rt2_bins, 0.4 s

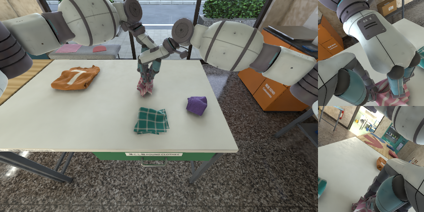R 747 62 914, 0 20 -98, 0 98 20, 0, tips 19 47 153, 29 63 155, 3 61 155. L 825 58 914, -13 20 -97, 4 98 20, 0, tips 21 -50 154, 30 -65 156, 6 -62 153. Base. Head 0 48. Camera 245 1 1272, 67 0 -74, 0 -100 0

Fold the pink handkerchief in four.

0 128 109 111 147 128 128 254 128 128 128 128 128 128 128 128 128 128 110 112 145 128 125 255 128 128 128 128 128 128 128 128 128 128 128 128 128 128
